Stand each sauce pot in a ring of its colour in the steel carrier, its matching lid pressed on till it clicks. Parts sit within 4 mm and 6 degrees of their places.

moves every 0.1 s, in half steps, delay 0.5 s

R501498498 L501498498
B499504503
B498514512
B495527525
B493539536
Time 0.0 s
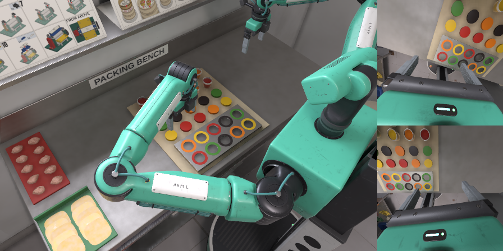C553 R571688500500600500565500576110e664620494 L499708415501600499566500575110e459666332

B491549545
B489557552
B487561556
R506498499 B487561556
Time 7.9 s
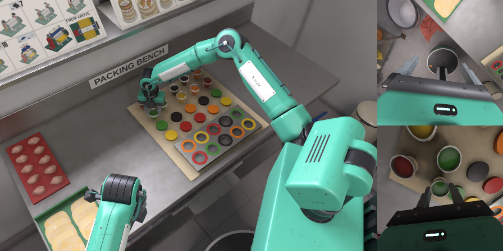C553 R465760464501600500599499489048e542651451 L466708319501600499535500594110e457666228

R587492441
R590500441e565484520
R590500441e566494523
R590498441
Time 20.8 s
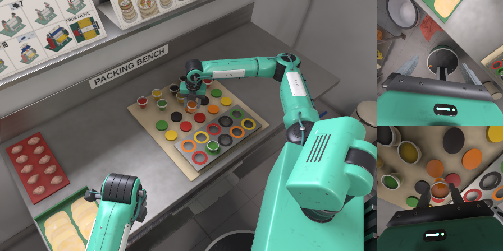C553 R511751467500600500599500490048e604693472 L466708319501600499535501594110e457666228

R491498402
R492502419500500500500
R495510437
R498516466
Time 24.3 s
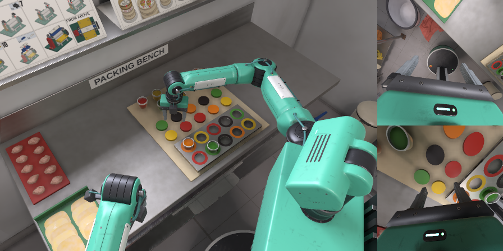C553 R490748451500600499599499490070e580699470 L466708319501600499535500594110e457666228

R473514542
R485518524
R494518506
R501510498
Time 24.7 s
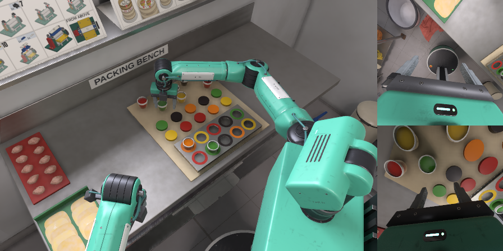C553 R480749469501600499599499490070e572699469 L466708319501600499535501594110e457666228

R502502497
hold
hold
R508492503
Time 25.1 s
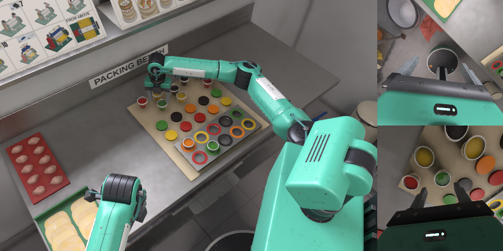C553 R474752479500600499599500490070e565700467 L466708319501600499535501594110e457666228

R515488507
R517492506
R514500504
R508506503
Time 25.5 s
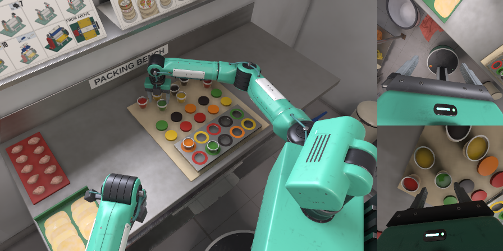C553 R474754479500600500599500490070e565700467 L466708319501600499535500594110e457666228

R503504499
hold
hold
R501498498
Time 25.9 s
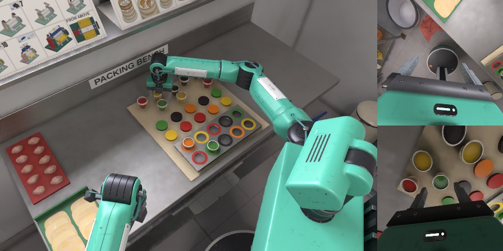C553 R476753481500600500599500490070e567700467 L466708319501600499535500594110e457666228

hold
R501502498
R501520498
R499538497
R501540498
R501528498
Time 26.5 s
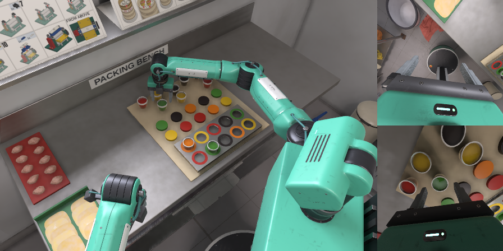C553 R477754481500600500599500490070e568700467 L466708319501600499535500594110e457666228

R502512497
hold
hold
R501496498500500500471
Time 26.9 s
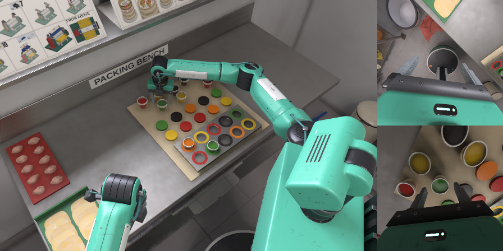C553 R476758481500600500599500490070e568702467 L466708319501600499535500594110e457666228

hold
hold
hold
R502496497
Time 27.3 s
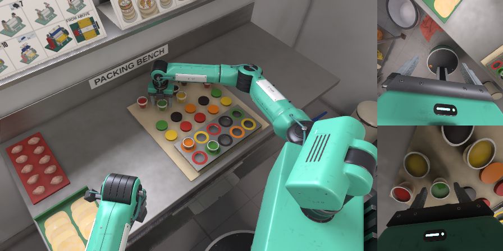C553 R477762481500600500599500490070e568703467 L466708319501600499535500594110e457666228

R515482495
R532468494
R562464492
R585470490
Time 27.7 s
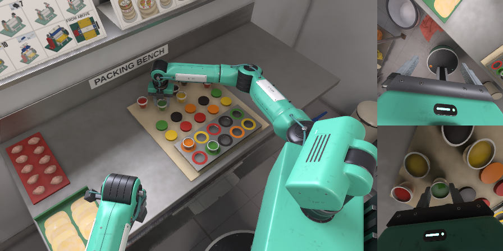C553 R477762481500600500599500490047e568703467 L466708319501600499535500594110e457666228

R600480488
R606486486
R608488486
R608490486
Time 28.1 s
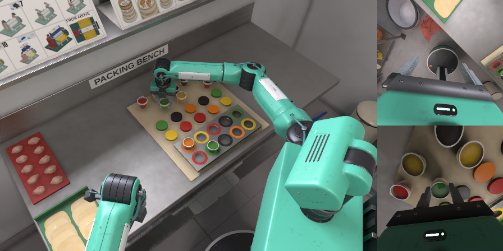C553 R481758480500600500599500490047e571702468 L465708319501600499535500594110e457666228

R608492486
R610492487
R608490486
R608490486
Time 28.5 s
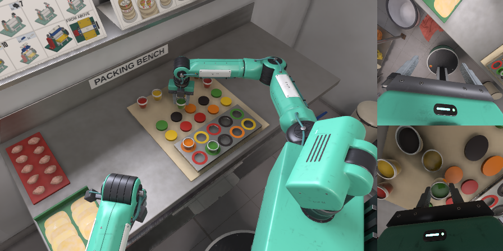C553 R502754478500600501600500490047e592698472 L466708319501600499535500594110e457666228

R608492486
R608492486
R604494485e584450461
R597496485e579458458
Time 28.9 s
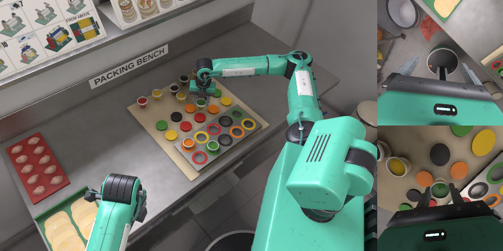C553 R525753475500600501600500490047e614689471 L466708319501600499535500594110e457666228

R580500489e560462462
R562506492498500499500e541470472
R535514494
R511516498
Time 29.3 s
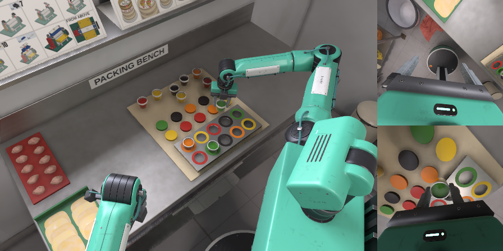C553 R548751472500600501600500490047e635677465 L466708319501600499535500594110e457666228

R501512498
hold
hold
hold
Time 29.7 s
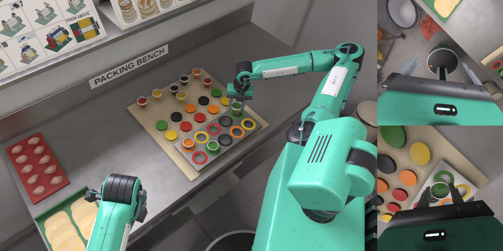C553 R564752470500600500600500490047e649668456 L466708319501600499535500594110e457666228

hold
R508502495
R513506494
R510508495
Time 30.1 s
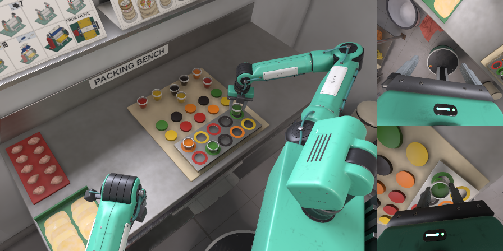C553 R564755470500600500600500490047e650668456 L466708319501600499535501594110e457666228

R505510496
R501516498
R501518498500500500515
R502512497
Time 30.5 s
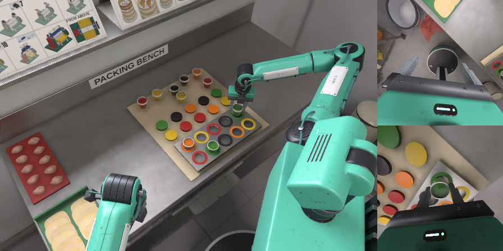C553 R565755470500600500600500490047e650668456 L466708319501600499535501594110e457666228

hold
hold
hold
hold
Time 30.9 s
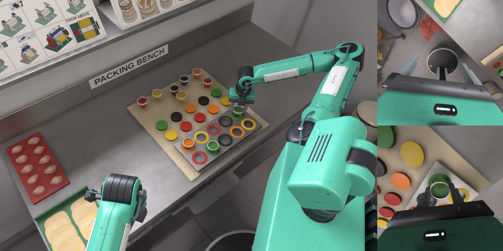C553 R566759470500600500600500490047e650667456 L466708319501600499535500594110e457666228

R497470501
R495444508500500500504
R483436527
R469446549500500500503
R453470570
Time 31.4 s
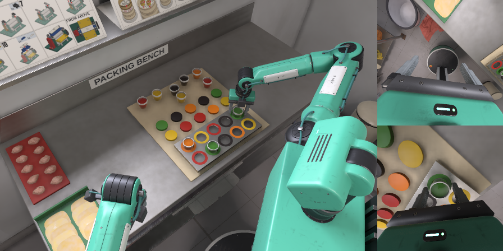C553 R566760470500600500600500490062e649667456 L466708319501600499535500594110e457666228

R442492584
R439502589
R442502589
R442502589
